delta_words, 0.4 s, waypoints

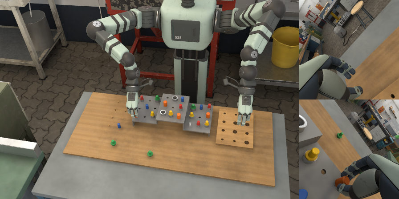R -152 1166 1063, 1 100 -1, -14 -1 -99, 12, tips 12 24 104, 20 49 106, 5 48 106, -8 35 51. L 304 1050 896, -1 100 0, 14 0 99, 26, tips 12 -19 104, 20 -58 105, 5 -59 105, -8 -34 55. Base. Camera 2103, -5 71 70, 100 7 0

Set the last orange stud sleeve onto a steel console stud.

R right 0 close 1t500499500i500499500m500499500r500500500 L left 1 open 1t500500500i500499500m500501500r500500500 B500500500
